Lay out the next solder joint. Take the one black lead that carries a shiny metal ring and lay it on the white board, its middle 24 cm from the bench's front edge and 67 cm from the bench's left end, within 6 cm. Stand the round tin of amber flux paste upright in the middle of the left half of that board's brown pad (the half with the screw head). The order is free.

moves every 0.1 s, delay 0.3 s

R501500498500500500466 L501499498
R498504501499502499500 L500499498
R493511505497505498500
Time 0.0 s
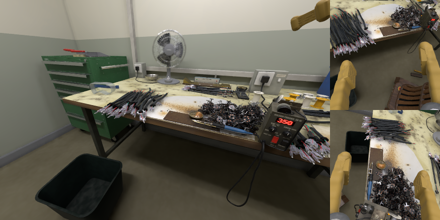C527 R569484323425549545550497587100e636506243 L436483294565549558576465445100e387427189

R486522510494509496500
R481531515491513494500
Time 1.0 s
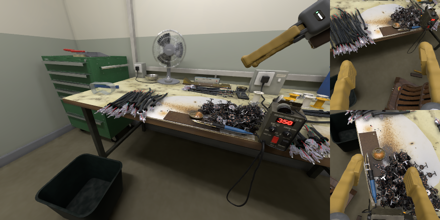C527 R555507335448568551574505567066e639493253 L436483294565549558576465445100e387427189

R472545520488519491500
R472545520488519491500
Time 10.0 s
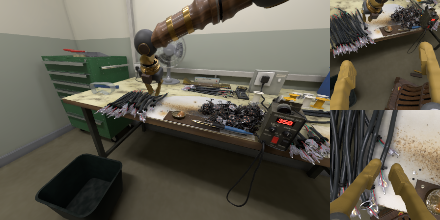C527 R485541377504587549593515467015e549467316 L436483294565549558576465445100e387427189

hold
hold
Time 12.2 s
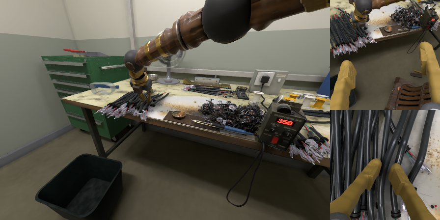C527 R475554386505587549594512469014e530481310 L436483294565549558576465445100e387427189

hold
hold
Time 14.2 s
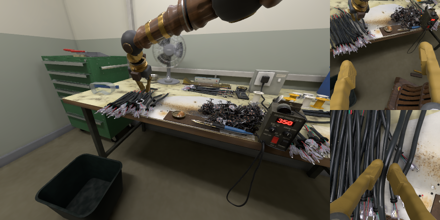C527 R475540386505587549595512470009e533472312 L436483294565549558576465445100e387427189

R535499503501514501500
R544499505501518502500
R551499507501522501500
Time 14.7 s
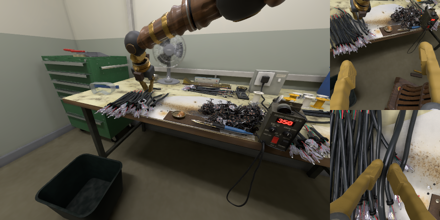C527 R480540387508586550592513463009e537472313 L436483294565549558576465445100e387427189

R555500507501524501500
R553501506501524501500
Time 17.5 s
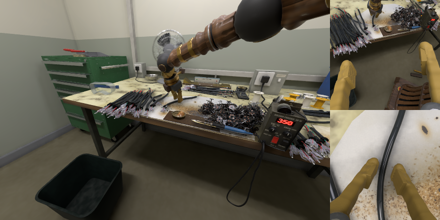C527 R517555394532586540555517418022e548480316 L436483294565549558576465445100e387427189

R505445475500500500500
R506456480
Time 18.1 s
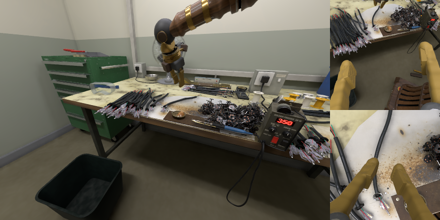C527 R516530383531586541556518419022e560461316 L436483294565549558576465445100e387427189

hold
R501499498
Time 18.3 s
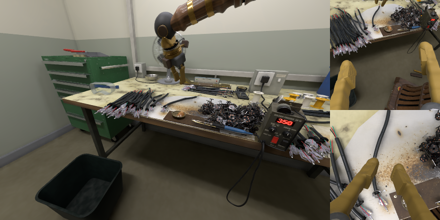C527 R517528382531586541556518419022e562459316 L436483294565549558576465445100e387427189

hold
hold
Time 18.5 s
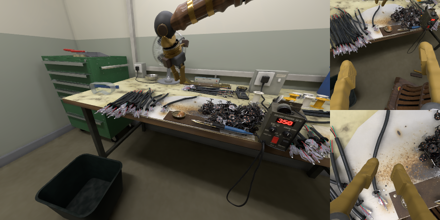C527 R517527382531586540556518419022e562459315 L436483294565549558576465445100e387427189

hold
hold
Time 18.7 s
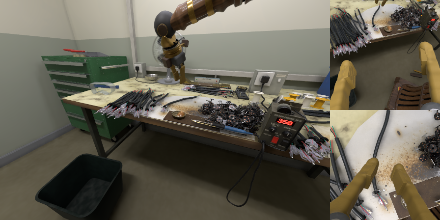C527 R517527382532586540556518419022e562459315 L436483294565549558576465445100e387427189

hold
hold
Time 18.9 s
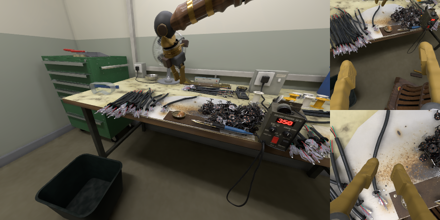C527 R517527382532586540556518419022e562459315 L436483294565549558576465445100e387427189

hold
hold
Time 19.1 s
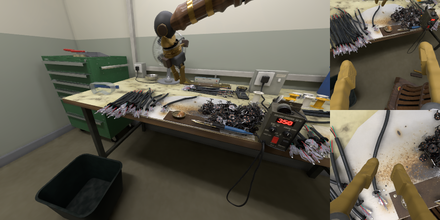C527 R517527382532586540556518419022e562459315 L436483294565549558576465445100e387427189

done
